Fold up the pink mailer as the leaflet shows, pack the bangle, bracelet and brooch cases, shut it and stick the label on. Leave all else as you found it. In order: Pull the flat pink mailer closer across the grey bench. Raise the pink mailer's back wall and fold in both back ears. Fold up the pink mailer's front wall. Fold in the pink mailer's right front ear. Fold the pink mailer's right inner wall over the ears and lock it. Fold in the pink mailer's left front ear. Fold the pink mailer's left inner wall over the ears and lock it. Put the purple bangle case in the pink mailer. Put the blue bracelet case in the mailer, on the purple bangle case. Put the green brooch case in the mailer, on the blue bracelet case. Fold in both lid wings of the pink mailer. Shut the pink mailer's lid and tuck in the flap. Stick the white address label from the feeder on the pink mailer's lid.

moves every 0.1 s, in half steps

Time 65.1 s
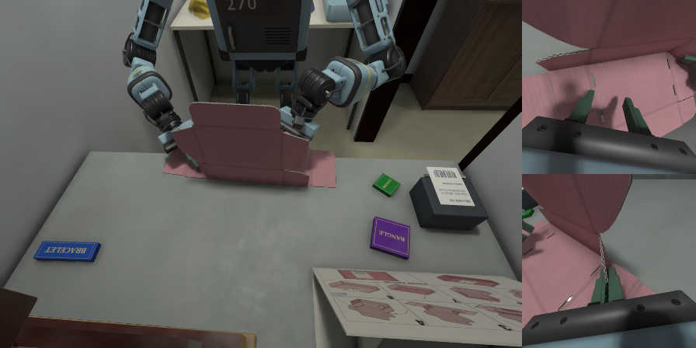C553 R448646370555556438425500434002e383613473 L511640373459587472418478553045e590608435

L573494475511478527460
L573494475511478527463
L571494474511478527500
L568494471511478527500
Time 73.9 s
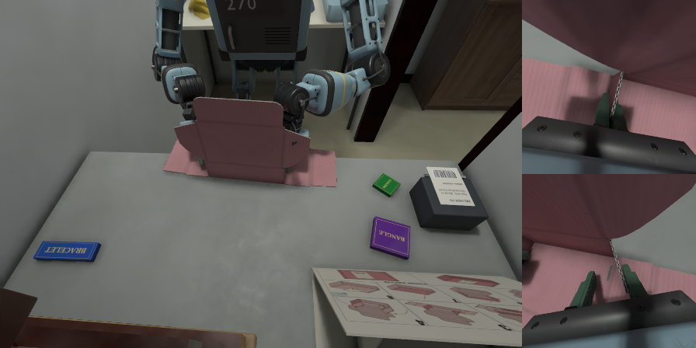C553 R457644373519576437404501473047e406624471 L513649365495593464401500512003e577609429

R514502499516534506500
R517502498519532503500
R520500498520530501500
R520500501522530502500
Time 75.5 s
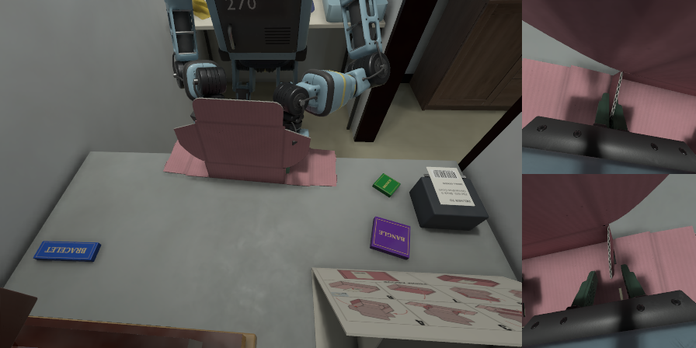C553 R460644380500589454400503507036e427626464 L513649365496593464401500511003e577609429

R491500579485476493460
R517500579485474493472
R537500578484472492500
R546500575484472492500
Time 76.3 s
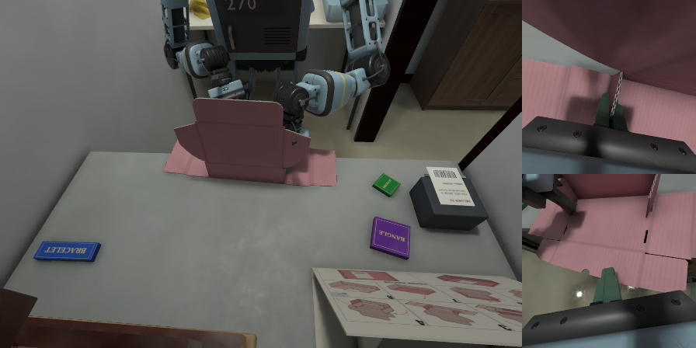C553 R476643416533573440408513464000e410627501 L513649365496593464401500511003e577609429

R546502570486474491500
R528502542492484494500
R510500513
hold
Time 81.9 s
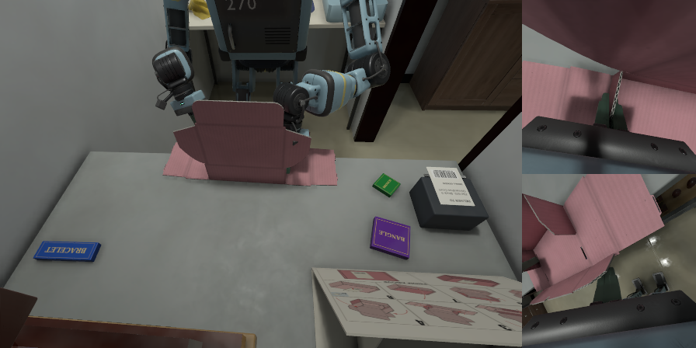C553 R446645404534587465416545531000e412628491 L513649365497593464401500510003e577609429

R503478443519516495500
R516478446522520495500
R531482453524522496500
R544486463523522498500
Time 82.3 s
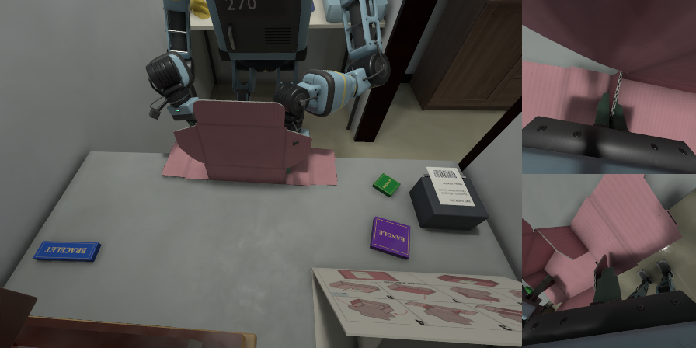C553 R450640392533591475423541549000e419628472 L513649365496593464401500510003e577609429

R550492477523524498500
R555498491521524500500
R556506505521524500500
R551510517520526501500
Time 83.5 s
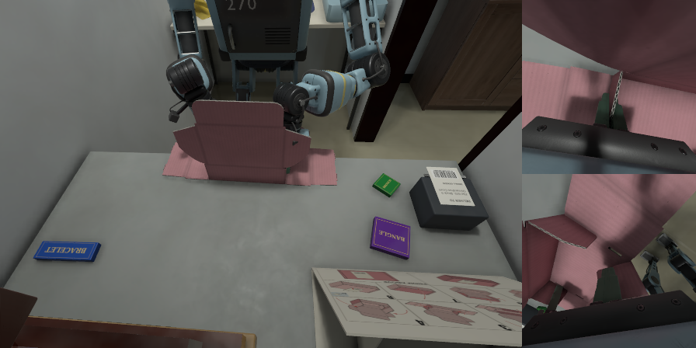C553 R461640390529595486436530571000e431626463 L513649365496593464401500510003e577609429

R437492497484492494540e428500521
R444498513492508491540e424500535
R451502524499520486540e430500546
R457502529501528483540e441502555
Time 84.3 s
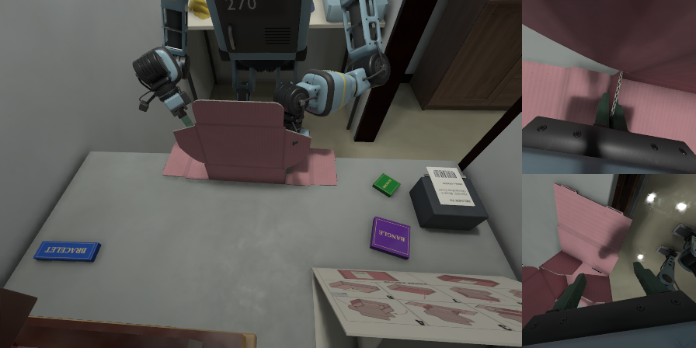C553 R440639400541586470464546581084e411628485 L513649365496593464401500510003e577609429

R465508533503530484500
R469512531501530483500
R476522529501530483500
R483530527503530484500
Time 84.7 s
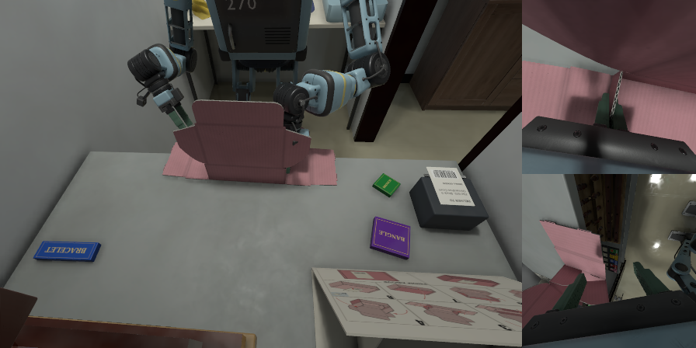C553 R433642408545581461490548587084e415628499 L513649365496593464401500510003e577609429

R489538525504530483500
R497544526503530481500
R499548526503530484500
R499550523502530486500
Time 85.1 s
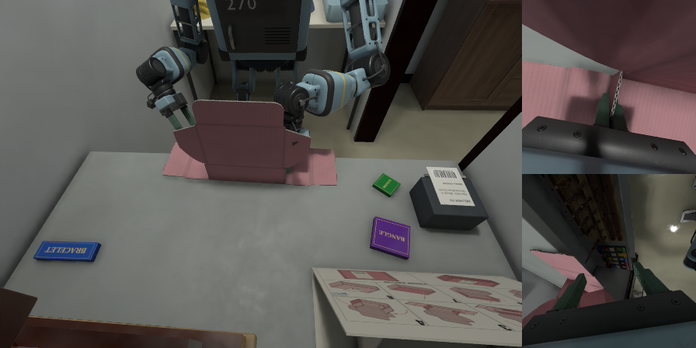C553 R431651413545576452517545588084e426627512 L513649365496593464401500510003e577609429

R500550513502528486500
R500550497502524486500
R496552461502514491500
R497550435
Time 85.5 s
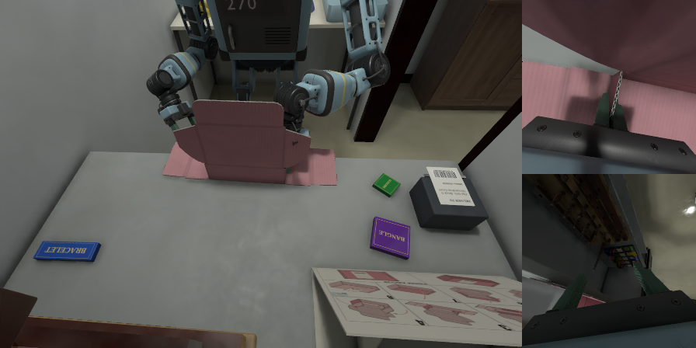C553 R431662412544572446536541584084e434627514 L513649365496593464401500510003e577609429

R498528449
R498508483
hold
R500500500
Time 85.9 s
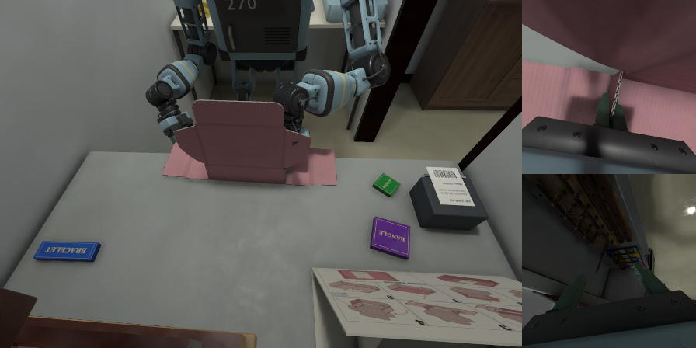C553 R431666406544572446536541584084e433629508 L513649365496593464401500510003e577609429

R501494498
R500462497500500497500
R503428497501500496512
R512414495501498496500
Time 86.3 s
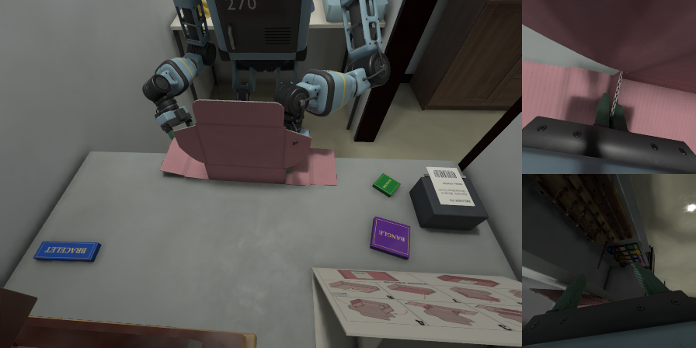C553 R431657405545571446537541584090e432629507 L513649365496593464401499510003e577609429

R524416494
R537420490503498500500
R546430486502500504500
R530460489e497502482
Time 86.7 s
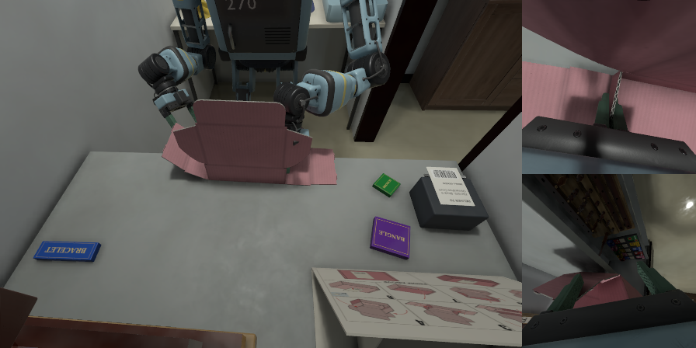C553 R438640404545572447536540584096e433630501 L513649365496593464400499510003e577609429

R509488495e472500500
Re458498507
R508494496497498503510e466498506
R532478487491498511500e495500496
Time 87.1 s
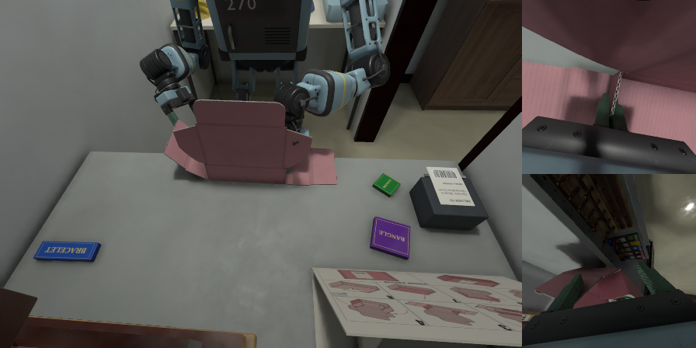C553 R440638403544572447535541584099e426630502 L513649365496593464400499510003e577609429

R548468480485498518500
R553472477479496525500
R555484478484500528500
R557492482495514527500
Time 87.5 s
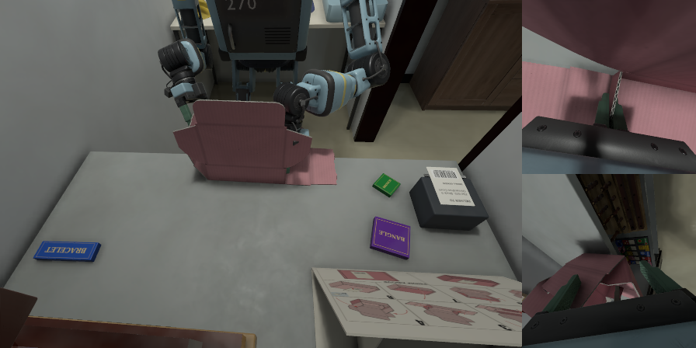C553 R451632399532572438526556578106e432630500 L513649365496593464400499510003e577609429

R551496483502520523500e552500473
R535496474507510516500e527502452
R520496467511500512490e514500436
R515496463511494509500
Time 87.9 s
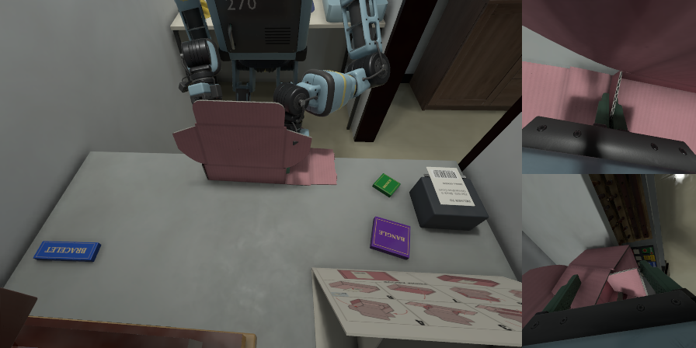C553 R459631394516578439525557578105e440630491 L513649365496593464401500510003e577609429

R517500467512488510483
R521506478517478511500
R523512488519470511500
R521516494524470512500
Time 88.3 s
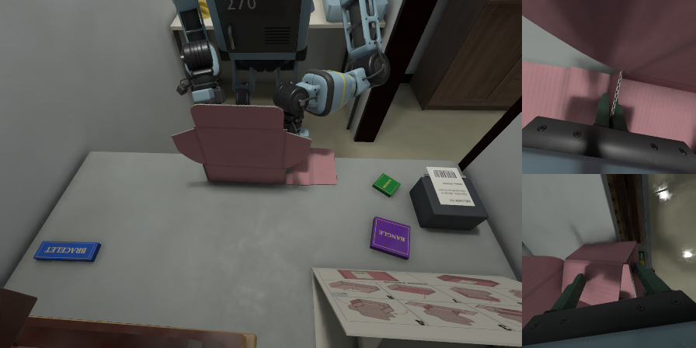C553 R462631389516585450509549587088e440629478 L513649365496593464400500510003e577609429

R519518495525470513500
R517520496525472513500
R513520497525474513496
R507520498524478512500
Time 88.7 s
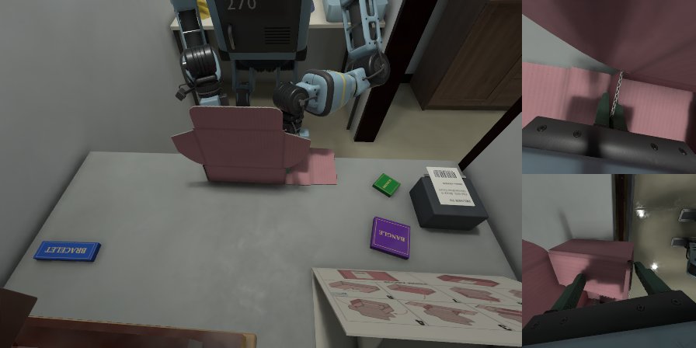C553 R465634388513594469487532594085e439626465 L513649365497593464401501510003e577609429

R504520498524480509500e448484444
R500520497522480511500e388470422
R490522499523478514500e382456420
R483520502519474518500e415454437
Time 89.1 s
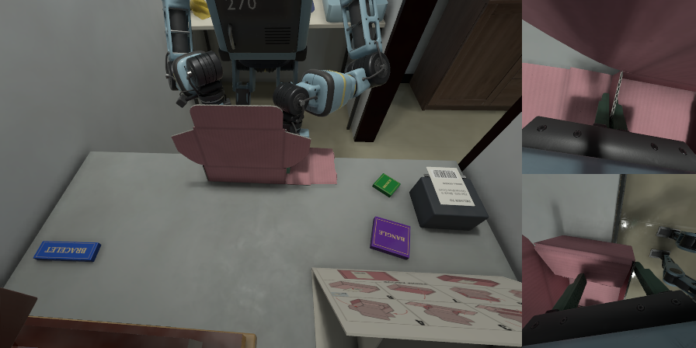C553 R465637388507599486470515594084e422620450 L513649365497593464401501510003e577609429

R479516503513472522508e439460451
R479514503508470522500e454464462
R479510500503470521500e465468470
R481508495499470520500e466466472
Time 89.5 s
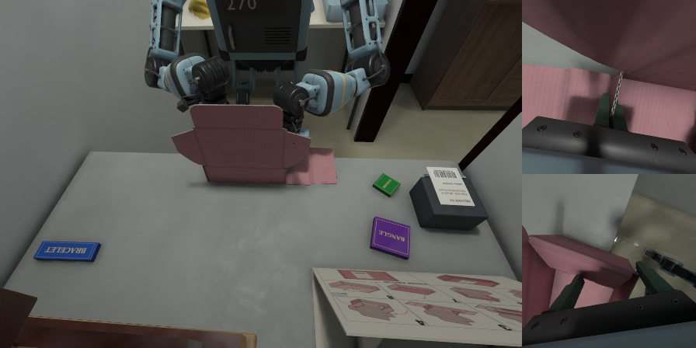C553 R461640389492599491449504586093e412612442 L513649365497593464401501510003e577609429

R485508487495468519495e462462468
R487508484492468516500e460456467
R486508483492468516493e465458470
R487508481490468518500e476470482
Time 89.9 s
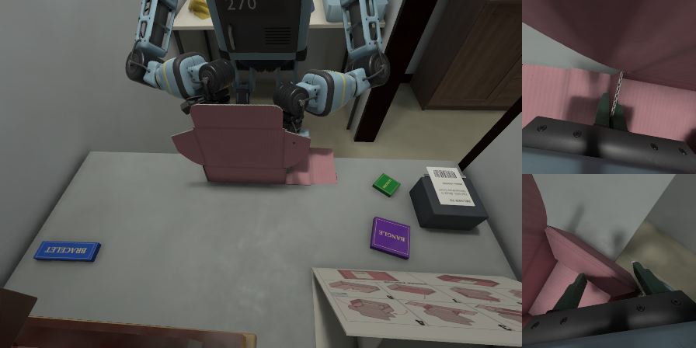C553 R459641386482597481429500570082e404603435 L513649365497593464401501511003e577609429

R487508481489468517495
R490508478488468511500
R492508475486468507494
R495508472485466506500
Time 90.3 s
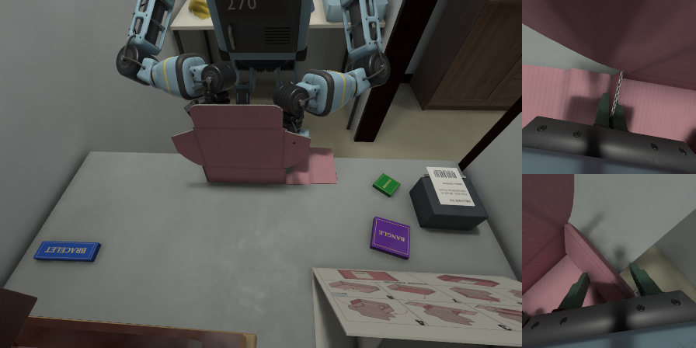C553 R457642382480592467414499550071e400600434 L513649365497593464401501511003e577609429

R495508472485466506494
R497508472483468504500
R496506471483466504489
R496506473485466506500e469484506
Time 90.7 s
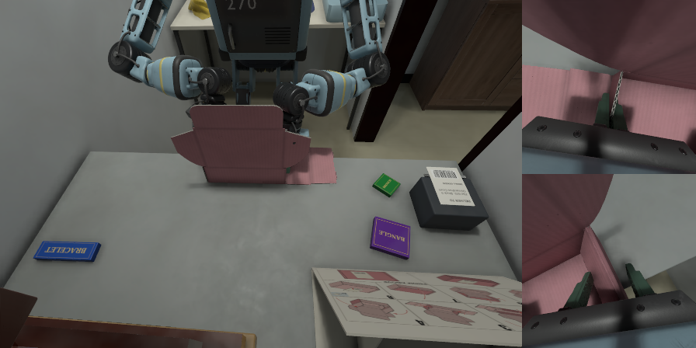C553 R457643376488586451403501526054e394598436 L513649365497593464401500510003e577609429

R495506472485468506500
R497506479489478504500
R498504490494490501500
hold
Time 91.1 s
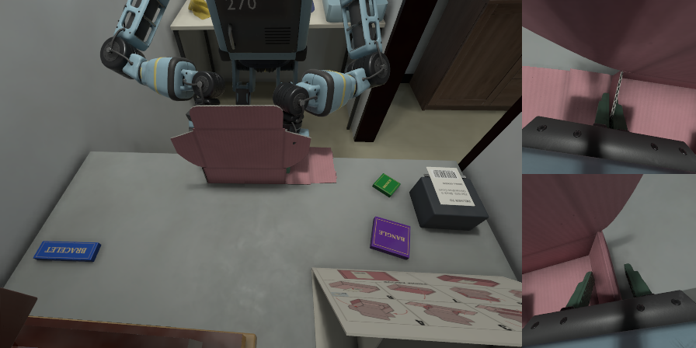C553 R456644372495582443400500509054e390595437 L513649365497593464401501510003e577609429

R497502497500502500460
R498502499502502501460
R498502499502500501460
R494502498500502500460
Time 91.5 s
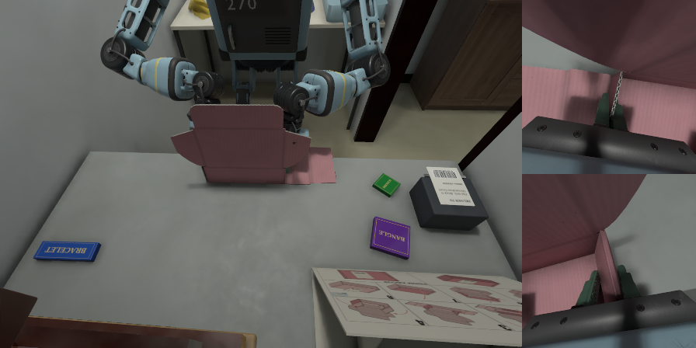C553 R457644372495582443400500508030e390595436 L513649365496593464401500511003e577609429

hold
hold
hold
R493504496
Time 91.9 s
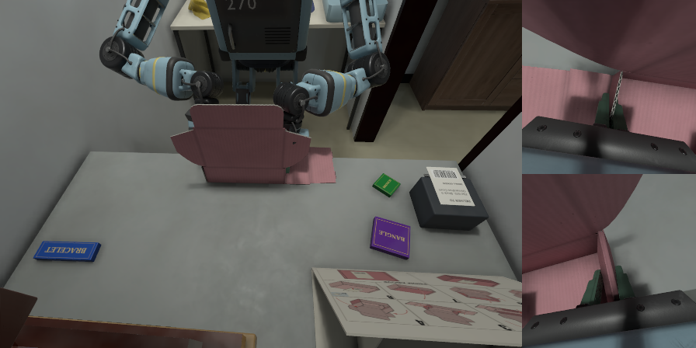C553 R457644372497582443400502508024e389595437 L513649365496593464401500511003e577609429

R487506497
R484508497
R484510497
R493508496
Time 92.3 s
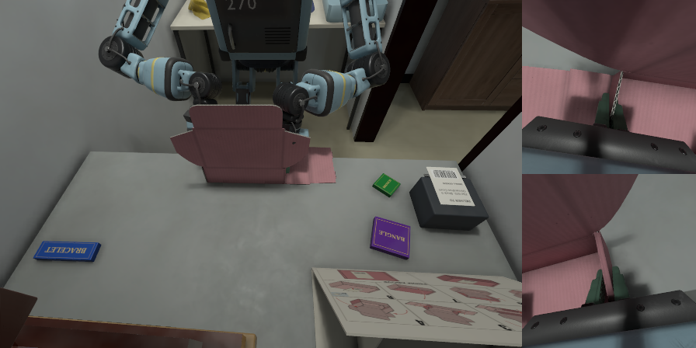C553 R455645373497582443400502508013e388595438 L513649365496593465401500511003e577609429

R504506495
R507504495
hold
hold
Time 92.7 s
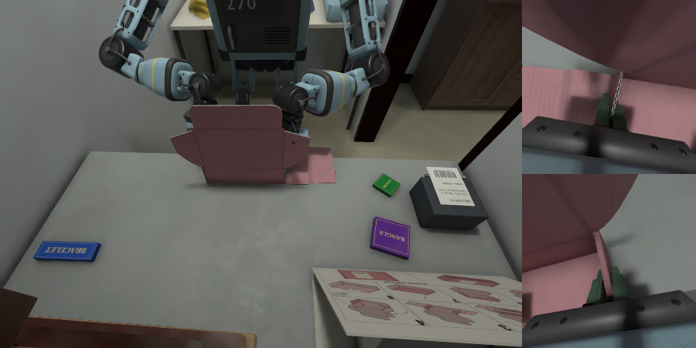C553 R455645373497582443400501508012e388596438 L513649365497593464401501511003e577609429

R507504495500504503500
hold
hold
R505506497
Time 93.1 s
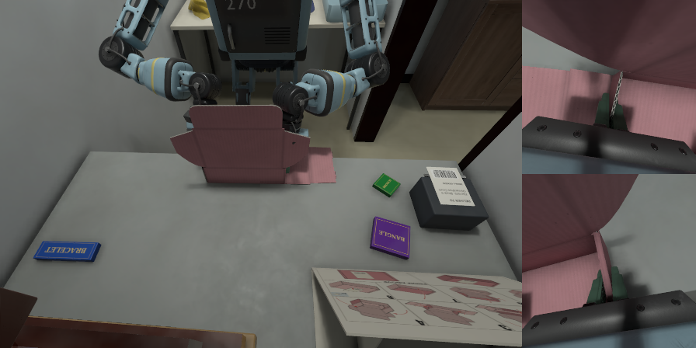C553 R455645372497582443400501507011e388595438 L513649365497593464401501511003e577609429

R503508497
R497510497
R491512498
R488514498
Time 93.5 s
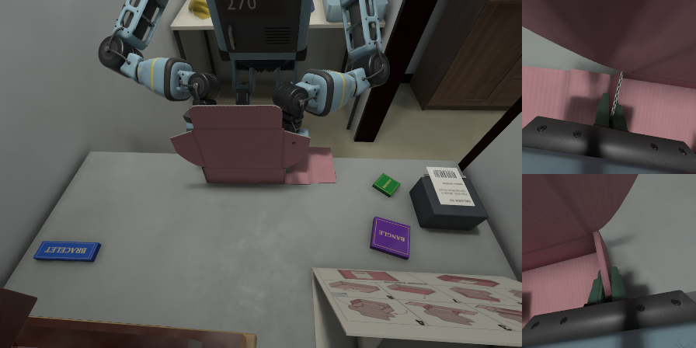C553 R455645372497582443400501507009e388595438 L513649365497593464401500511003e577609429

R497514497
R508514496
R510514498
hold
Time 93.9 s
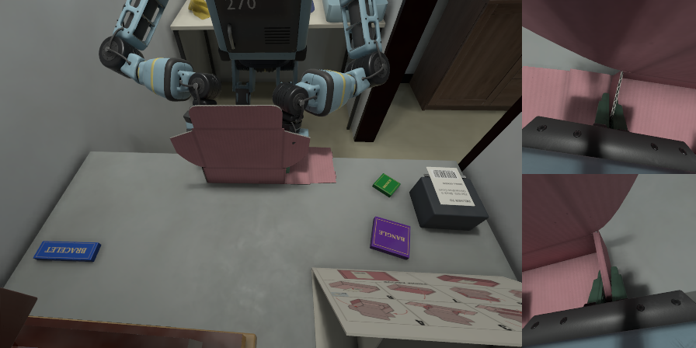C553 R455645372497582443400501507009e388596438 L513649365497593464401501511003e577609429

R508514496
hold
R508514496500506503504 L501520506504500501504
R508520496 L501516506
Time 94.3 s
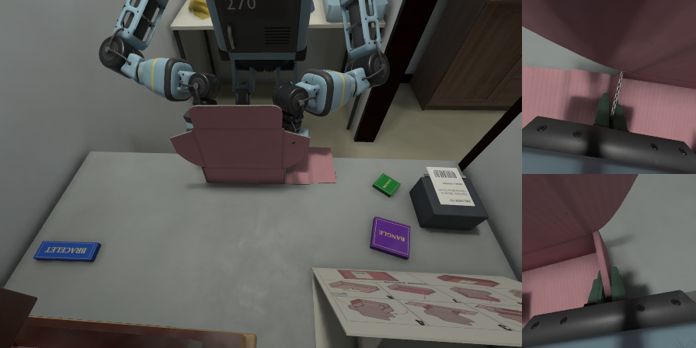C553 R455645372496582443400501507010e388596438 L513649365497593464401501511003e577609429

R508526496 L501510506
R508532496502504501504e513508497
R508536499e515508497
R506534499
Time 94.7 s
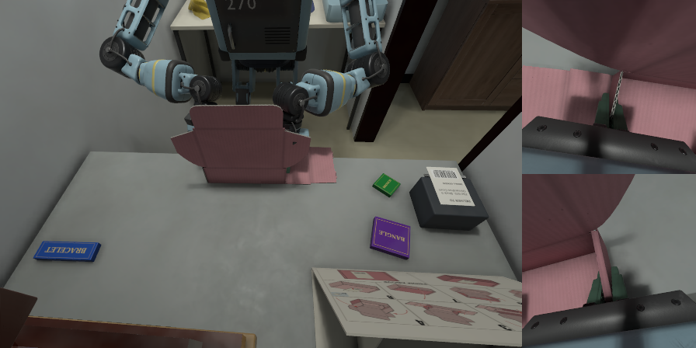C553 R455647372497582443400501507011e389596438 L513649365497594465401501510003e577609429

R506538499
R506544499
R506548499
hold
